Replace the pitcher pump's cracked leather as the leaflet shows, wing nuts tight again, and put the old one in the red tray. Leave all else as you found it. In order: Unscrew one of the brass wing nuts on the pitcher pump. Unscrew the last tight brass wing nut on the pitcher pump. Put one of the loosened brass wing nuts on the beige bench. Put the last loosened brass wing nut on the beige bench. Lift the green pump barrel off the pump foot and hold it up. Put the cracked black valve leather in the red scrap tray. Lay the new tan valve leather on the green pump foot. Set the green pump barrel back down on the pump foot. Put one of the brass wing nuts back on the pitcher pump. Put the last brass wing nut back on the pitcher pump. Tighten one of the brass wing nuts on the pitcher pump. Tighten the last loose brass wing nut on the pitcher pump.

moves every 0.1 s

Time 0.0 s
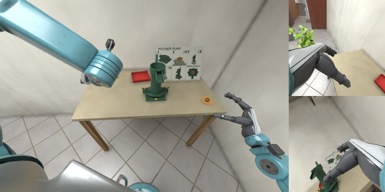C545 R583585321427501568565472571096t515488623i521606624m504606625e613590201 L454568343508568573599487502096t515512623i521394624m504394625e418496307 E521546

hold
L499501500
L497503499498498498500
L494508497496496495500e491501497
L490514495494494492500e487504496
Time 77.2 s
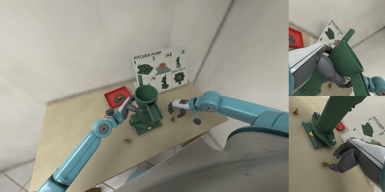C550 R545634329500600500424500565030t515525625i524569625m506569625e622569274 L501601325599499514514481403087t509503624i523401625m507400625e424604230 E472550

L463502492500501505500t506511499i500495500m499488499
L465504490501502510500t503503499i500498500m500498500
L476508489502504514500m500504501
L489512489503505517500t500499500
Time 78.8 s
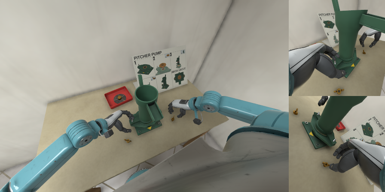C550 R545634329500600500424500565030t515525625i524569625m506569625e622569274 L482623306559581497495500400047t515481625i524420625m506419625e405595228 E472550

L499514489503506518500t500498500i500511500m500512500
L499514489503506518500t500498500i500505500m500505500
L499514488503505519500t500502500i500501500e502498507
L499515488503505519500t501492498i500503499m500503499
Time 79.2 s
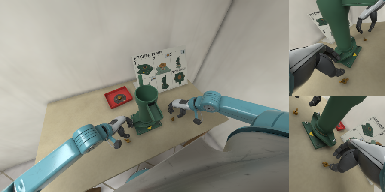C550 R545634329500600500424500565030t515525625i524569625m506569625e622569274 L480630301535594497487502401034t515478625i524429625m506428625e406595230 E472550

L498515488502505518500t500499500i500502500m500502500
L499515488502505517500t501494499i500504499m500503499
L499512490502505515500t501488497i499507499m500506498
L499510492502504513500t500501500i500499500m501500500
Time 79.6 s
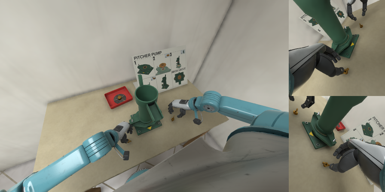C550 R545634329500600500424500565030t515525625i524569625m506569625e622569274 L479636296510599499479501402024t516471623i524433625m506432624e408595232 E472550

L499507495501503509500
L500505496501502506500t499508502
Lm500499501
L500501499500500501500
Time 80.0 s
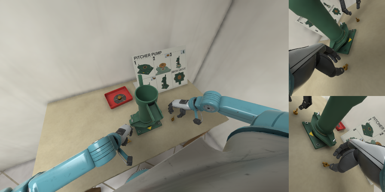C550 R545634329500600500424500565030t515525625i524569625m506569625e622569274 L478639294500600500476500403029t515475624i524431625m507431625e410596232 E472550

hold
hold
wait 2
L500502501
hold
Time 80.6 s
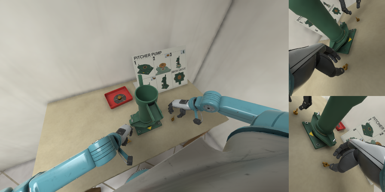C550 R545634329500600500424500565030t515525625i524569625m506569625e622569274 L478639295500600500476500403030t515476624i524431625m507431626e410596233 E472550

hold
hold
R500506500500496500500 L500505500500501500500
R500512500500492500500 L499510500
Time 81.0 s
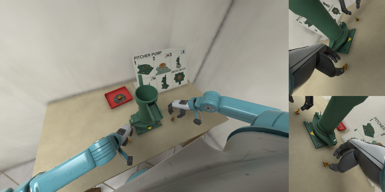C550 R545635329500600500422500562030t515525625i524569625m506569625e622569275 L478641295500600500476500403030t515476624i524431625m507431626e410596232 E472550

R500515501500490500500 L499513501500501500500
R500515501500490500500 L499512501500502500500
R500516500500490500500 L500510501
R501516500500491500500 L500509500
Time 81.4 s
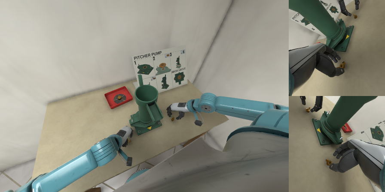C550 R545642329501600500414501550030t515525625i524569625m506569625e622565281 L478645295500600500474500403030t515476624i524431625m507431626e410597231 E472550

R501515501500494501500 L500508500
R500514501t500504500i500498500m500497500 L500507500t500497500i500502500m500503500
R500513500t500506500i500496500m500495500 L500507500t500494500i500504500m500506500
R499511499t500506500 L500506500
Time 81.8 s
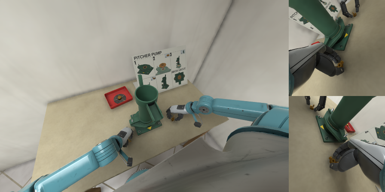C550 R546648329500600500412500547023t515529625i524567625m506566625e621567284 L478648295500600500474500403023t515472624i524433625m507434626e411598230 E472550

Rt500505500i500496500m500495500 Lt500495500i500504500m500506500
R500502500t500505500i500496500m500495500 Lt500496500i500504500m500506500
Rt500505500i500496500m500495500 L500500500t500496500i500504500m500506500
R500500500t500505500i500496500m500495500 Lt500496500i500504500m500505500
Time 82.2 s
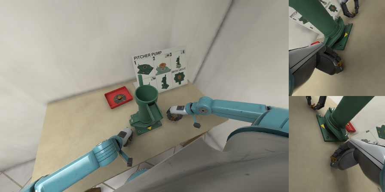C550 R545649329500600500412500547013t516533625i524562625m506561625e620568283 L478649295500600500474500404014t515468625i524438625m507440626e411598230 E472550

Rt500500499i500496500m500499500 Lt500501500i500504500m500501499
Ri500495500 Li500504500
Rt500503499i499500500m500498499 Li500504500
Rt500509498i499499499m500496498 Lt500493499i499500500m500504499
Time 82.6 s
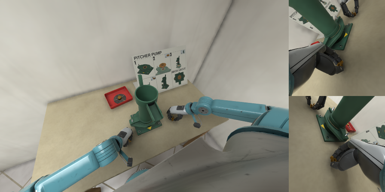C550 R545649329500600500412500547013t515533624i524560626m506560625e620568283 L478649295500600500474500403013t515470625i524442625m507440625e411598230 E472550

Rt501514497i499498499m500495498 Lt501488497i499502499m499507498
Rt501511498 Lt501484495i499503498m499508497
Rt500510497i500496499m500494498 Lt500490497i500502499m499507497
Ri499495498 Lt500492498
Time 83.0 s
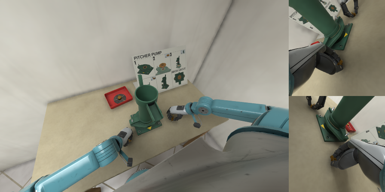C550 R545649329500600500412500547010t516535625i524561625m506561626e620568283 L478649295500600500474500403009t516466624i523442624m506441626e411598230 E472550

Rt500510497
R500500501
Rt501511497
hold
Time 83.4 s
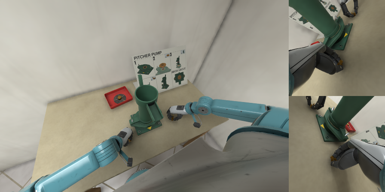C550 R545649329500600500412500547010t515535625i523560625m507560626e620568283 L478649295500600500474500403010t516466624i524442625m506441626e411598230 E472550

hold
R500490500 L500490500
R500479500 L500479500e495493507
R500467500 L500468500t498492498
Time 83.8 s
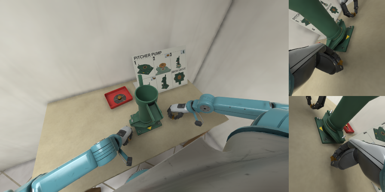C550 R545643329500600500412500547010t515535625i523560625m507561626e621565284 L478643295500600500474500403010t516466624i524442625m506441626e410597231 E472550

R498460500 L500461501
R489458502500502500500m499493497 L503458510500499500500
R479462505500504499500t501512496i500495499m499492497 L505462520500498500500
R475477507500505499500t501513496 L506476525500498500500m500508497
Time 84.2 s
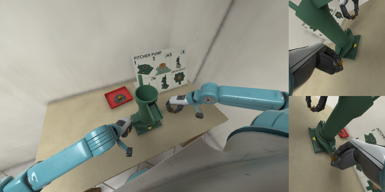C550 R539627331500600500414500550009t515536625i524560625m506560626e622557287 L479627301500600500476500403010t515466625i524442624m506441626e410593239 E472550

R475491508500506500500m500492496e488516516 L506490526500498500500
R475498508501506500500m500493497e485536505 L506497525500498500500
R473499506500505501500i498494498e479547501 L506498526500497500500
R471499506500505501500 L507500527500497500500
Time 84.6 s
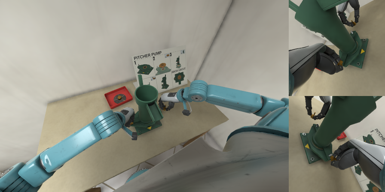C550 R528625334500600500418500557009t515536624i524560625m506560625e616570291 L482625312500600500479500402010t515467625i523442624m506441626e416590247 E472550

R475501506500505500500 L506501524e512494515
R482502505500504500500 L504502517500499500500t499491497e508494510
R490503502 L502503509t499489497m500509496
R496504501 L501504504t499491497m500508496
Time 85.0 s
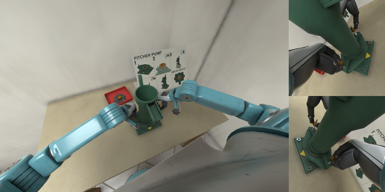C550 R522627335500600500421501561009t515536625i524560625m506559625e608581293 L483627318500600499481499402010t515466625i524442624m507441626e420589251 E472550

R499504500501500500500 L500504501501500500500
hold
hold
R500500500
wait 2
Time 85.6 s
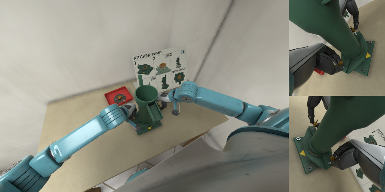C550 R522627335500600501421500561009t515536625i524560625m506559625e607582292 L483627318500600500481500402010t515467624i524443624m507441626e420589251 E472550

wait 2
R502502500 L500502500
R503504499 L500504500
R502505499 L500505500i500499500
R501504500 L500504500
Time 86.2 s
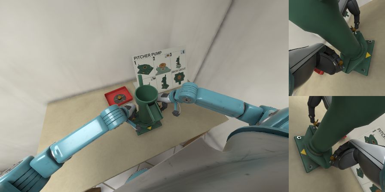C550 R522629335501600501421500561009t515536625i524560625m506559625e608581291 L483629318500600500481500402010t515467624i524442624m507441626e420589250 E472550

R500503501
L500501500t499494498m499507497
R499501501 Lt499495498m499506497
R499501500
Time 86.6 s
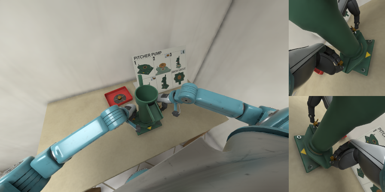C550 R522630335501600500421500561009t515536625i524560625m506559625e608582291 L483629318500600500481500402011t515467624i524441624m507441626e420590250 E472550

L500501499
R500500499
R501500499 L501501499
R501501500
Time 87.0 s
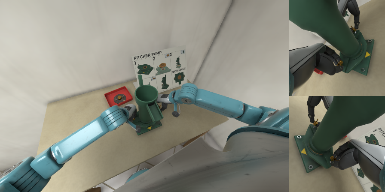C550 R522630335500600501421500561009t515536625i524560625m506559625e608582291 L483630318500600500481500402011t515467624i524441624m506441625e420590250 E472550

R501501501 L501501501
R500501501
hold
R499501500 L499501500
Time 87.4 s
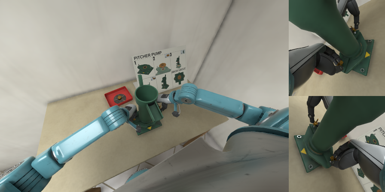C550 R523630335500600501421500561009t515536625i524560625m506559625e608582291 L483630318500600500481500402011t515467624i524441624m506441625e420590250 E472550

R500502500 L499502500
R500503500 L499503500
R500503500 L500503500
R500503500 L500503500
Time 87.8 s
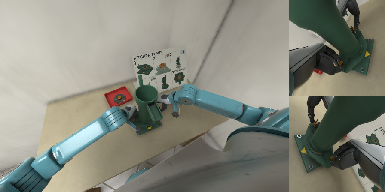C550 R522631335501600501421500561009t515536625i524560625m506559625e608582291 L483631318500600500481500402011t515467624i524441624m506441625e420590250 E472550

hold
hold
hold
Rt500506498i500497499m500496498 Lt500497500m500503499
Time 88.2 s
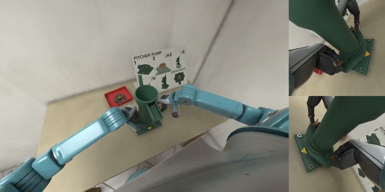C550 R522632335501600501421500561009t515536625i524560625m506559625e608582290 L483632318500600500481500402011t515467624i524441624m506441625e420591250 E472550

Rt500501500i500499500m500499500 Lt500499500m500501500
Rt500499500i500501500m500501500 Lt500501500i500499500m500499500
Rt500499500i500502500m500502500 Lt500502500i500498500m500498500
Rt500498500i500503500m500503500 Lt500502499i500497500m500498499
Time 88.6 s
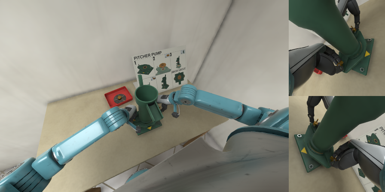C550 R522632335501600501421500561013t515533625i524561625m506560626e608582290 L483632318500600500481500402014t515469624i524441624m507439626e420590250 E472550

Rt500498500i500503500m500503500 Lt500503499i500496500m500497499
Rt500490499i500509500m500508500 Lt500506500i500493501m500492500
Rt500491499i500507500 Li500493501
Rt500493500i500504500
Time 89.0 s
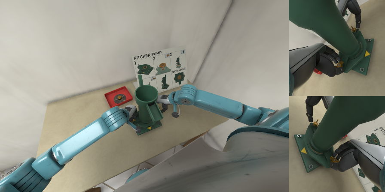C550 R522632335500600501421500561026t515526624i524568625m506567625e608582290 L483631318500600500481500402025t515474624i524434625m507433625e420590250 E472550

Rt500498500i500501500 Li500497500
hold
hold
R500495499t500496500i500505500m500505500 L500496500
R501485497t500495500 L500489499
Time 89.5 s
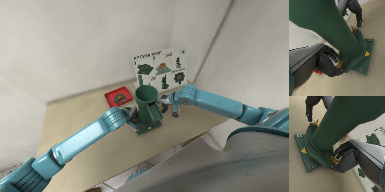C550 R522631335500600501421500561031t515524624i524570625m506570625e608582291 L483631318500600500481500402029t515475624i524431625m507431626e420590250 E472550

R503481495499501500500 L499485496t500505500i500495500m500495500
R504485494 L498486491
R503491494 L498490490i500495500
R501496497500500501500 L498493492
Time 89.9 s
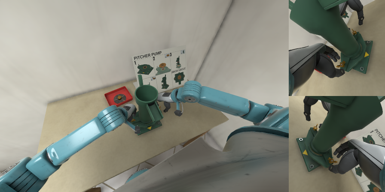C550 R524625333500600500422500562040t515520624i524574625m506574626e610578291 L483625315500600500480500402038t515480624i524427625m507426626e418589250 E472550

L498496495
hold
L500500499
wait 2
Lt505499501i501496500m500499500
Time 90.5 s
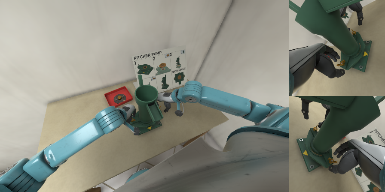C550 R524624333500600500422500562040t515520624i524574625m506574626e611578291 L482624314500600500481500402039t515480624i524426625m507426626e418589249 E472550

Lt530484498i502480500m500488502
Lt549463485i502459493m500468502
Lt549443468i502443478m498436488
Lt522435456i501452474m498436478
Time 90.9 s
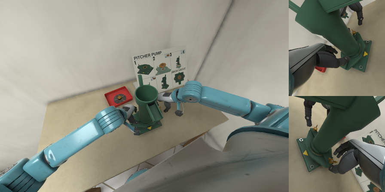C550 R524624333500600500422500562040t515520624i524574625m506574626e611578291 L482624314500600500481500402045t562450613i526387620m507394628e418589249 E472550

Lt493446461i500474482m498460481
Lt481466476i500491492m499485488
Lt484478485i499502502m499499498
Lt484491495i494522517m499522513
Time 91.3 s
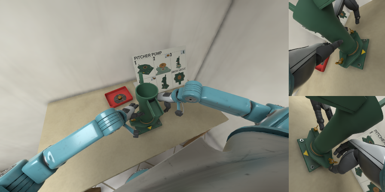C550 R524624333500600500422500562040t515520624i524574625m506574626e611578292 L482626312499600500478500402040t572412585i526361602m505353608e417590249 E472550

L501495509500496499500t481506502i490556527m499569515
Lt470521503i493579520m501597482
L499498506499496500500t459534496i497568508m502579455
Lt464534490i499539498m502539452
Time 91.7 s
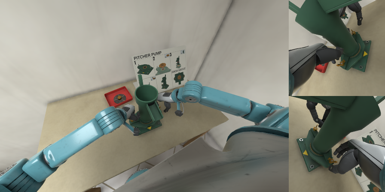C550 R524624333500600500422500562040t515520624i524574625m506574626e611578291 L482624314500600501480500402000t543430590i517434628m505449600e417589249 E472550

L500500500t479525491i500513498m501508475
Lt491511496i500503499m501501492
Lt497503498i501504499
Lt498502499i500504499
